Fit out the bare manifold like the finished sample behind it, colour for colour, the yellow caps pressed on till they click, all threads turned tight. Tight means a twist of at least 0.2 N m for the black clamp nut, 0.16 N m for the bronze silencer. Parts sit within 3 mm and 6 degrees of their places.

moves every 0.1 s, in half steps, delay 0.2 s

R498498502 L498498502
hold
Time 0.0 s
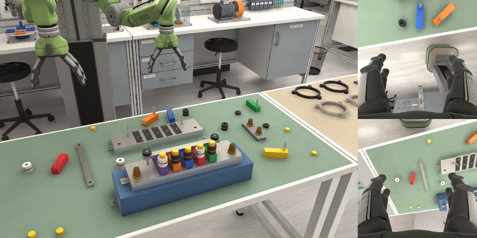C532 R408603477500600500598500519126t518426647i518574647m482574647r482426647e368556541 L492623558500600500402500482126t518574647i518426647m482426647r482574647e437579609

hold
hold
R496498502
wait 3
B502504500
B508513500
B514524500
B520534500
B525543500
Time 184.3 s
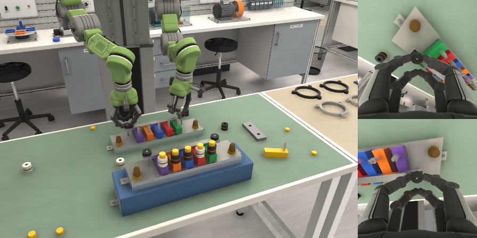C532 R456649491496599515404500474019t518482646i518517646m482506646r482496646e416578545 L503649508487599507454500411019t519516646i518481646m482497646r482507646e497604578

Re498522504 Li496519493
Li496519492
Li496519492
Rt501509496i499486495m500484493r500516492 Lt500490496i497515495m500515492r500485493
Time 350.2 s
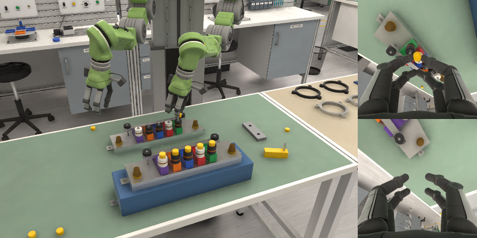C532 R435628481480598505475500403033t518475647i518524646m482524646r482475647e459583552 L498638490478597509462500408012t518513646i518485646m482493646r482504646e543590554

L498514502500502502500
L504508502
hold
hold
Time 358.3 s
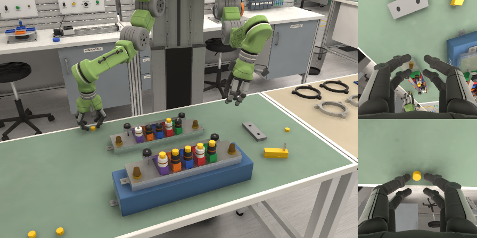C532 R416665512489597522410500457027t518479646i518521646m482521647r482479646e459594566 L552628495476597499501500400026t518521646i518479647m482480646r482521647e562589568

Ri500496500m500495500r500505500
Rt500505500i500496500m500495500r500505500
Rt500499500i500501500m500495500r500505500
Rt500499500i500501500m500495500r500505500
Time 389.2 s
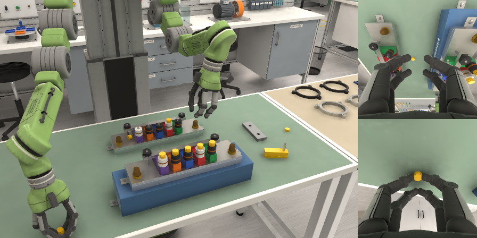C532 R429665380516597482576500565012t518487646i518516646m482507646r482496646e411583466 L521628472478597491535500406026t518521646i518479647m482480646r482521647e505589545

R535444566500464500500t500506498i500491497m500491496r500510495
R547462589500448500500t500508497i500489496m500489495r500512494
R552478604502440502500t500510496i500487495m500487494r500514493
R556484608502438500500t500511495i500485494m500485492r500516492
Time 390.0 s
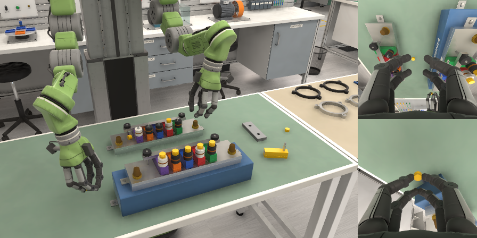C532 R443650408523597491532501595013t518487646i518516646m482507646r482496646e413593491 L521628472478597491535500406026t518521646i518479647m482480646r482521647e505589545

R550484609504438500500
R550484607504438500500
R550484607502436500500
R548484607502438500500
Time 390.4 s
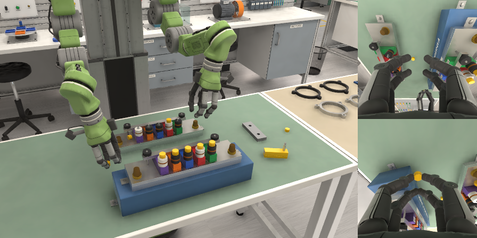C532 R456646433523597503481501598012t518487646i518516646m482507646r482496646e414595503 L521628472478597491535500406026t518521646i518479647m482480646r482521647e505589545

R546484607504438500500
R546486605504438500500
R546486605502438500500
R544484605502438500500
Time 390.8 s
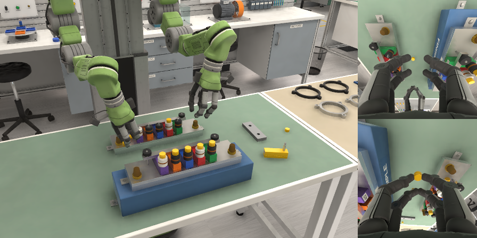C532 R466643456519597514439500579012t518487646i518516646m482507646r482496646e414595512 L522628472478597491535500406026t518521646i518479647m482480646r482521647e505589545

R541486599504440500500
R537488588504448500500
R527496562502462498500
R512510531502480498500
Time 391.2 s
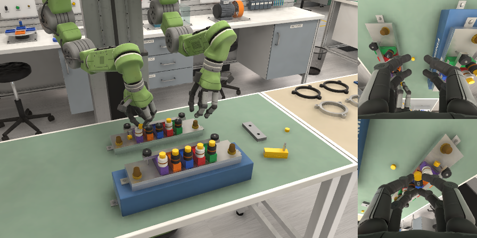C532 R474640476511597520413500549012t518487646i518516646m482507646r482496646e415594518 L522628472478597491535500406026t518521646i518479647m482480646r482521647e505589545

R503514512t500510495i500483493m500484492r500517491
R500510504t500506498i500489496m500490496r500511495
Rt500505498i500491497m500492497r500509496
hold
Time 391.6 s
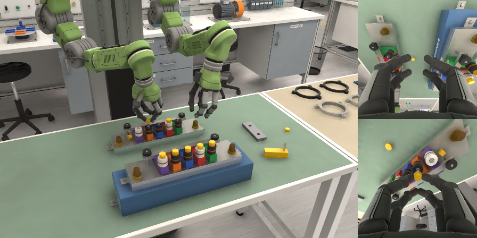C532 R479641487507597523404500528012t518487646i518516646m482507646r482496646e416594520 L522628472478597491535500406026t518521646i518479647m482480646r482521647e505589545

Ri500492497
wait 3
R498500500
hold
R496500500
hold
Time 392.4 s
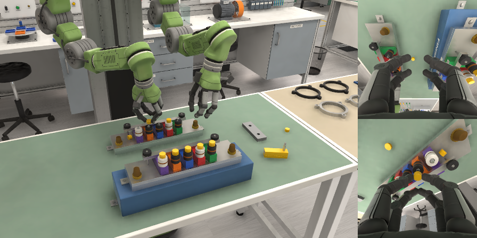C532 R479641487507597524404500528013t518487646i518516646m482507646r482496647e416594520 L522628472478597491535500406026t518521646i518479647m482480646r482521647e505589545

Re504508496
hold
hold
R498498502500498500500
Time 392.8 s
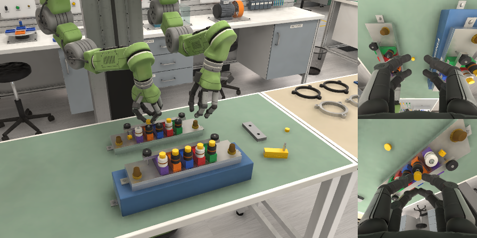C532 R479642487507597524404500528013t518487646i518516646m482507646r482496647e416595520 L522628472478597491535500406026t518521646i518479647m482480646r482521647e505589545

hold
R498502502
R498506500
R498508500
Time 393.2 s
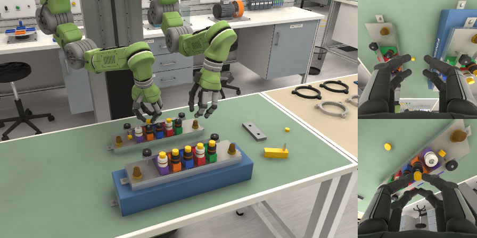C532 R479642487507597524404500527013t518487646i518516646m482507646r482496647e416595520 L522628472478597491535500406026t518521646i518479647m482480646r482521647e505589545

R498508502
R498508502
R498510502
R498508500
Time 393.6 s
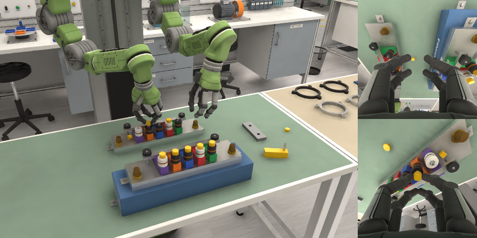C532 R479643487507597524404500527013t518487646i518516646m482507646r482496647e415596520 L522628472478597491535500406026t518521646i518479647m482480646r482521647e505589545

hold
R498500502
hold
hold
R498490502
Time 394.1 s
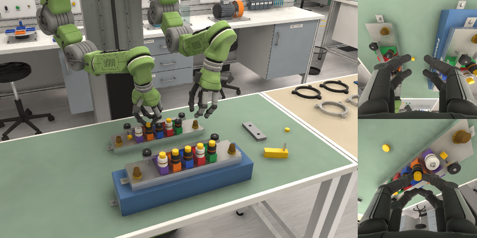C532 R479645487507597524404500527013t518487646i518516646m482507646r482496647e415597520 L522628472478597491535500406026t518521646i518479647m482480646r482521647e505589545

R498482502
R498482502
R498484500
R500490500
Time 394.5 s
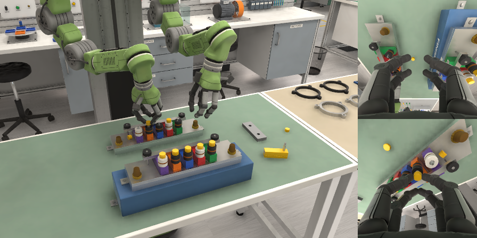C532 R478643487507597524404500527013t518486646i518516646m482507646r482496647e415596520 L522628472478597491535500406026t518521646i518479647m482480646r482521647e505589545

R500496502
hold
hold
hold
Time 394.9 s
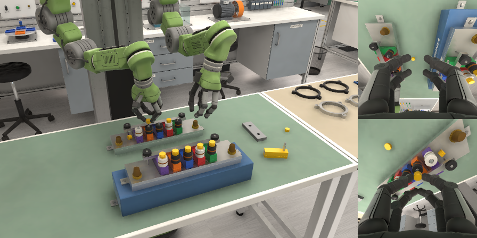C532 R479641487507597524404500527013t518486646i518516646m482507646r482496647e416595520 L522628472478597491535500406026t518521646i518479647m482480646r482521647e505589545

R497498488500512500500
R496498472500528500500
R496496452500548500500
R497496432498566500500
R494500420498578500500i499491497m500490496r500510495
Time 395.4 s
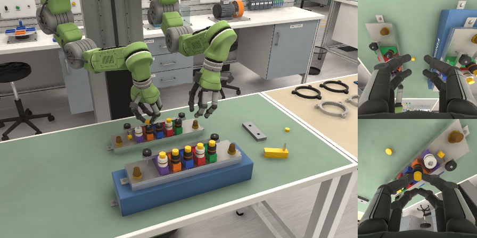C532 R478641485508597523406500534013t518486646i518516646m482507646r482496647e416594519 L522628472478597491535500406026t518521646i518479647m482480646r482521647e505589545

R494512420498580500500t500508497i499488496m500488495r500512494
R493542434498564498500t500509496i499486495m500486493r500514493
R495572456498542498500t500511496i499485494m500484492r500516492
R497580480498522500500t500512495i499483493m500483491r500518490
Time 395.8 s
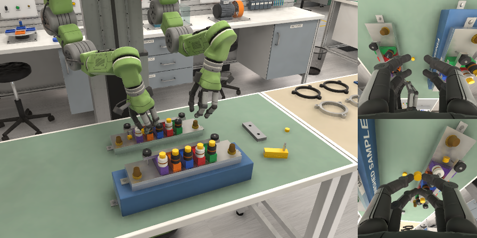C532 R478642467519597515440499580013t518487646i518516646m482507646r482496647e416595515 L522628472478597491535500406026t518521646i518479647m482480646r482521647e505589545

R498570496t500513494i499481492m500481490r500520489
R498550502
R498528502
R500512502t500511495i499484493m500484492r500517491
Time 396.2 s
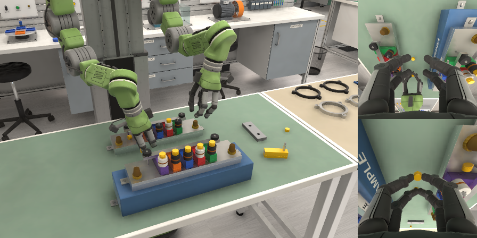C532 R477657461522597511457499590012t518487646i518515646m482507646r482496646e416600514 L522628472478597491535500406026t518521646i518479647m482480646r482521647e505589545

Rt500506498i499490497m500490496r500511495
R498502502t500505498i499492497m500492497r500509496
Ri499492497
R498500502i499492497
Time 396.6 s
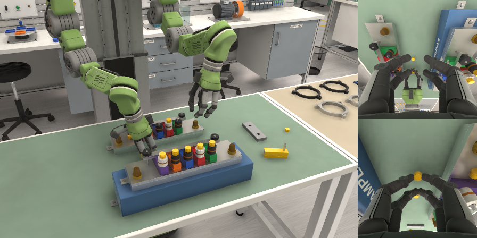C532 R478661461522597510457500590013t518487646i518516646m482507646r482496646e416601515 L522628472478597491535500406026t518521646i518479647m482480646r482521647e505589545

Ri499492497
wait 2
R500506502
R500514502
R500516502
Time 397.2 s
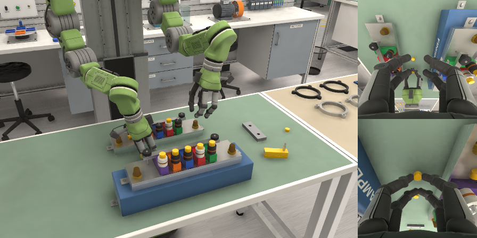C532 R477662461522597510457500590013t518486646i518516646m482507647r482496647e415601515 L522628472478597491535500406026t518521646i518479647m482480646r482521647e505589545

R500514502
R498508502
R498502502
R498502502502500498500i499491497
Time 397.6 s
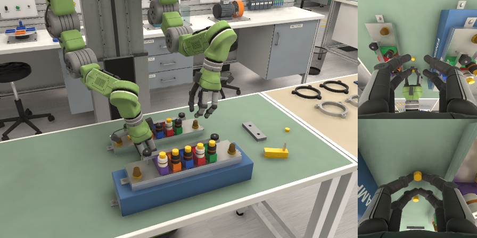C532 R478665461522597510457500590013t518486646i518516646m482507647r482496647e416602515 L522628472478597491535500406026t518521646i518479647m482480646r482521647e505589545

Rt500507497i499490496m500489495r500511494
Rt500509497i499488496m500487494r500513494
Rt500510496i499486495m500485493r500515492
Rt500508497i499488496m500488494r500512494
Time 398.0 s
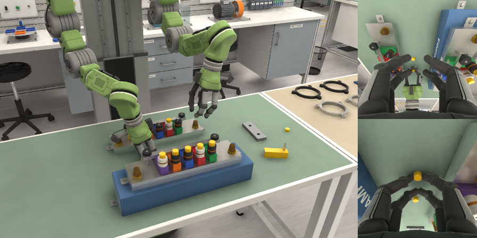C532 R478665461523597511457500590013t518486646i518516646m482507647r482496647e415602515 L522628472478597491535500406026t518521646i518479647m482480646r482521647e505589545

Rt500502499i500496499m500496498r500504498
Rt500499500i500501500m500501500r500499500
R500502502500500500500t500498500i500502500m500502500r500499500
Rt500498500i500502500m500502500r500498500
Rt500497500i500503500m500502500r500498500
Rt500493501i500507501m500507500r500493500
Rt500489501i500511501m500512500r500485500
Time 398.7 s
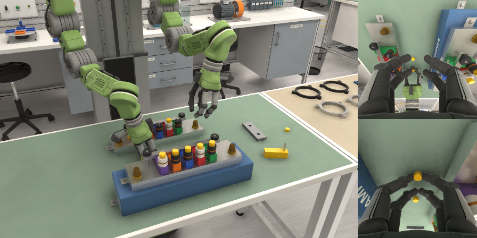C532 R478665461522597511457500590016t518485646i518517646m482509647r482494647e416602514 L522628472478597491535500406026t518521646i518479647m482480646r482521647e505589545

R498500502t500488501i500512501r500486500
Rt500489501i500512501
R498500502i500509501
R498486502t500499500i500502501
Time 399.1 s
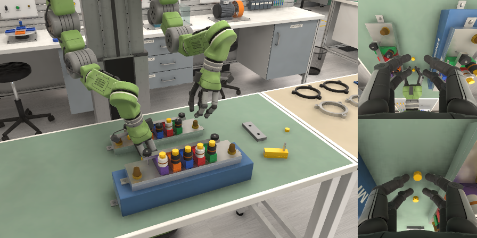C532 R478665461522597511457500590031t518477646i518524646m482519647r482483647e416602515 L522628472478597491535500406026t518521646i518479647m482480646r482521647e505589545

R498470502t500504500i500497501
R500448500t500505500i500495500
R498442502t500505500i500494500
R498466502t500501499i500497499m500499499r500501499
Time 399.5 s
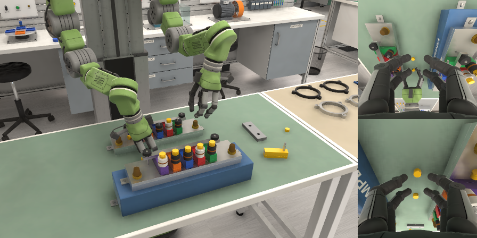C532 R478661461523597511457500590039t518474647i518529647m482522647r482478647e415601515 L522628472478597491535500406026t518521646i518479647m482480646r482521647e505589545

R500496502t500506498i500490497m500491497r500509497
R500506500t500501500i500497500m500501500r500499500
R498504500m500502501
hold
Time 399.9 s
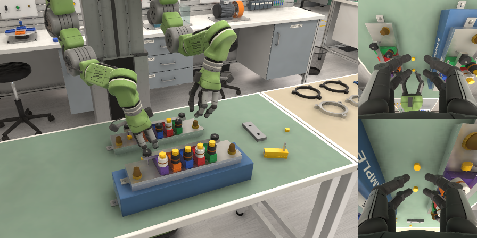C532 R478655461523597511457500590027t518479646i518521645m482518645r482482645e415600515 L522628472478597491535500406026t518521646i518479647m482480646r482521647e505589545

R498500502
Re504508496
hold
hold
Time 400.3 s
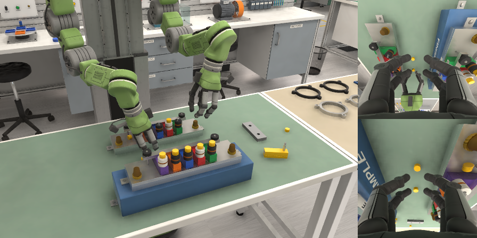C532 R478656461523597511457500590028t518478646i518522647m482521647r482478647e416600515 L522628472478597491535500406026t518521646i518479647m482480646r482521647e505589545

R500510502
R498524502
R498534502
R500538502
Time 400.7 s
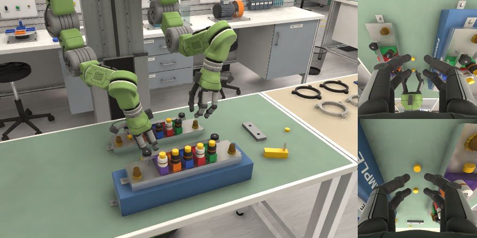C532 R478657461522597511457500590028t518478647i518522647m482521647r482478647e416600515 L522628472478597491535500406026t518521646i518479647m482480646r482521647e505589545

R498530502
R498518502
R500508500498500500500
R498504502
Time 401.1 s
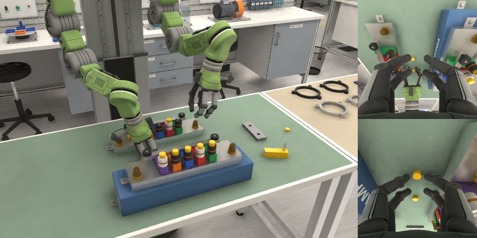C532 R478664461522597511457500590028t518478647i518522647m482521647r482478647e415602515 L522628472478597491535500406026t518521646i518479647m482480646r482521647e505589545

hold
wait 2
Rt500505500i500495500m500495500r500505500
hold
Rt500505500m500495500r500505500
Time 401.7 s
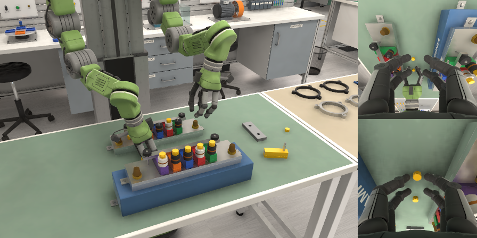C532 R478665461522597510457500590028t518478647i518522646m482521647r482478647e416603515 L522628472478597491535500406026t518521646i518479647m482480646r482521647e505589545

Rt500505500i500495500m500495500r500505500
Rt500505500i500496500m500495500r500505500
Rt500505500i500496500m500495500r500505500
Rt501500500i500501500m500495500r500505500
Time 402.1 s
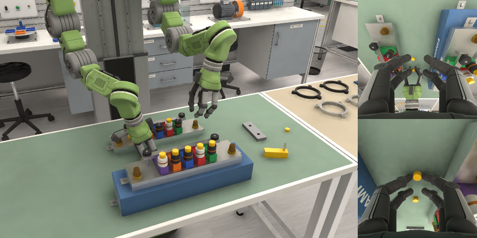C532 R478665461522597510457500590018t518483647i518518646m482516647r482483647e416603515 L522628472478597491535500406026t518521646i518479647m482480646r482521647e505589545

Rt500499500m500495500r500505500
Rm500495500r500505500
Rm500495500r500505500
Rm500495500r500505500
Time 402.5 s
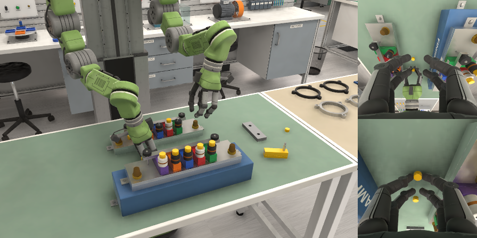C532 R478665461522597510457500590016t518485647i518517646m482511647r482488647e415603515 L522628472478597491535500406026t518521646i518479647m482480646r482521647e505589545

Rt500503499i500496499m500496498r500504498
Rt500509497i500488496m500489494r500511494
Rt500514495i500481493m500482490r500518490
R500494502t500513494i500481492m500482490r500518490
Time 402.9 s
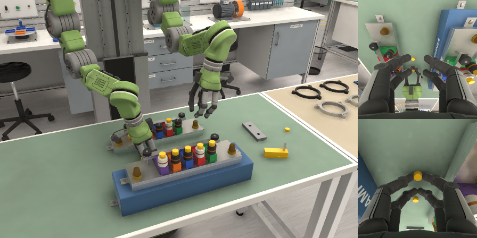C532 R478665461522597510457501590016t518485647i518517646m482507647r482493647e415603515 L522628472478597491535500406026t518521646i518479647m482480646r482521647e505589545

R498480502502500500500t500513494i500481492
R498452504502498500500t500511496i500484494m500485493r500515493
R501424510500492500500t500507498i500490497m500491496r500509496
R502416530500474500500t500506498i500491497m500492497r500508497
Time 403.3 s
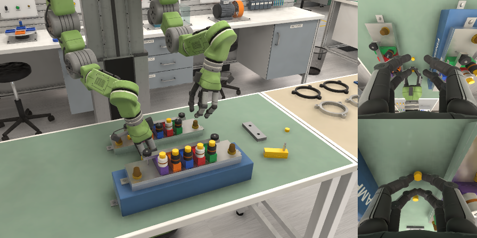C532 R478664461522597510457500590012t518487646i518516646m482505646r482494645e415602515 L522628472478597491535500406026t518521646i518479647m482480646r482521647e505589545

R502426558500448500500t500508497i500489496m500490495r500510495
R504440576502428500500t500509496i500486495m500488494r500512494
R502450584502420502500t500511495i500484494m500486493r500514493
R502462580502424502500t500512495i500483493m500484492r500516492
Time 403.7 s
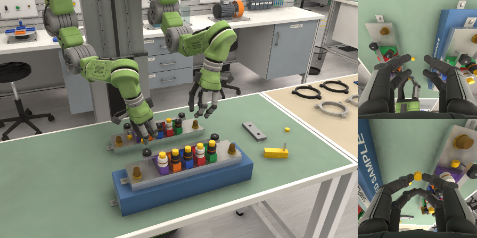C532 R478647468520597514439501579013t518487647i518516646m482506646r482494646e415598516 L522628472478597491535500406026t518521646i518479647m482480646r482521647e505589545

R501476568502434500500t500513494i500481492m500482491r500518491
R499494546502454500500
R500508522502478500500
R498514506t500511495i500484493m500485492r500515492
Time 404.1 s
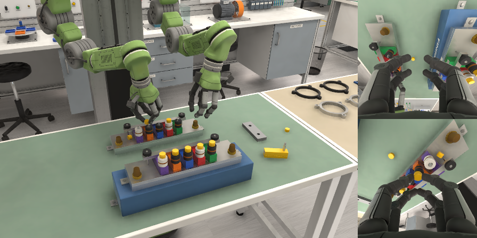C532 R478639484509597523407500536012t518487646i518516646m482505646r482494646e415594519 L522628472478597491535500406026t518521646i518479647m482480646r482521647e505589545

Rt500506498i500490497m500491496r500509496
R498502500t500505498i500492497m500493497r500507497
hold
hold
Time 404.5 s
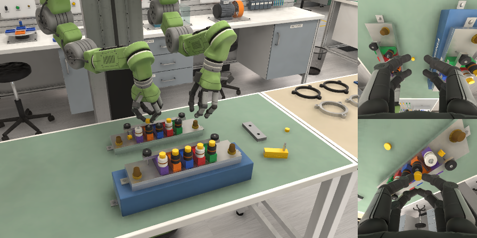C532 R478641487507597524404500527013t518487646i518516646m482505646r482494646e416595520 L522628472478597491535500406026t518521646i518479647m482480646r482521647e505589545

hold
R500502502
R502504502
R502504500
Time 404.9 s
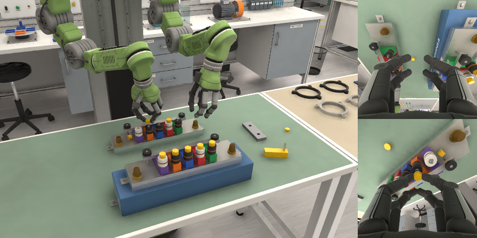C532 R478641487507597524404500527013t518487647i518516646m482506646r482494646e416595520 L522628472478597491535500406026t518521646i518479647m482480646r482521647e505589545

R500506500
R498508502
R498508502
R498510502
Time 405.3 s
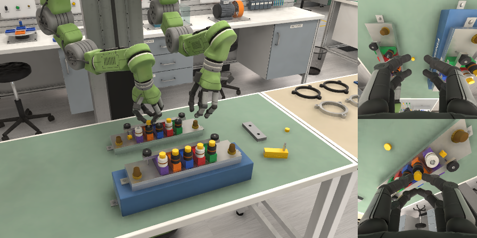C532 R479643487507597524404500527013t518487647i518516646m482506646r482494646e416595519 L522628472478597491535500406026t518521646i518479647m482480646r482521647e505589545

R498510502498502500500
R498506502
R498502502
hold
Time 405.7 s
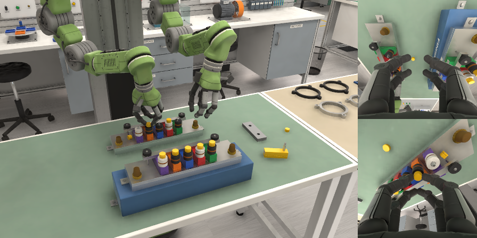C532 R479645487507597523404500528013t518487647i518516646m482506646r482494646e416597520 L522628472478597491535500406026t518521646i518479647m482480646r482521647e505589545

hold
Rt500503499i500496499m500496499r500504499 Lt500501500i500499500m500498500r500501500
Rt500499500i500499500m500499500r500501500
Ri500501500m500501500r500499500
Rt500498500i500502500m500502500r500498500 Lr500501500
Rt500498500i500502500
Rt500497500i500503500m500503500r500497500
Rt500494500i500507500m500512500r500488500
Rt500496500i500505500m500512500
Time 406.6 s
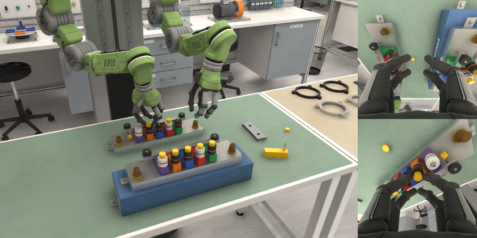C532 R479645487507597523404500528018t518484647i518518646m482508647r482492646e415597520 L522628472478597491535500406028t518522646i518478647m482478646r482522647e505589545

Rt500497500i500503500m500510500
Ri500499500r500495500
R498492500i500497500 L494504500
R498478500m500501500 L484510497
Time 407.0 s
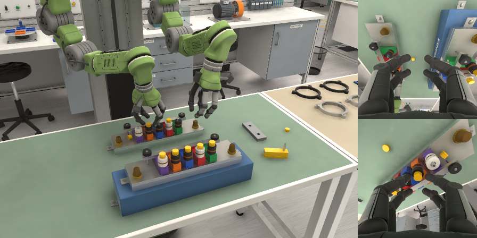C532 R479645487507597523404500528028t518479647i518524646m482518647r482481646e415597520 L522628472478597491535500406028t518522646i518478647m482478646r482522647e505589545

R489464491500504500500m500501500 L467524494502498502500
R474452470500512500500 L447540492500496502500
R456456451502522500500e489466493 L435552489500494500500
R441468434502528500500e485468491 L427556487500494500500
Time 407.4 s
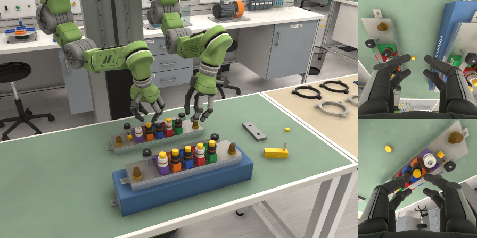C532 R477639485507597523405500530026t518479647i518521646m482521647r482479647e415595520 L517632471477597492536501407028t518522646i518478647m482478646r482522647e504590545

R434480427500530500500e487480489 L425558485498494500500
R434484425498532500500e491486485 L427558487498492500500
R434482425498532502500 L435554489
R434480425500532502500 L447544490498496502500
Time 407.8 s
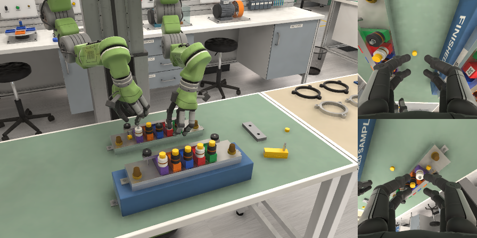C532 R467633472512597522412500547026t518479647i518521646m482521647r482479647e413589518 L503643468478597491540501408028t518522646i518478647m482478646r482522647e500596547

R441482430500530500500 L466536495498496502500
R447486440498524500500 L486524499
R461488457498518502500 L496514502
R474492474498512502500 L500506504
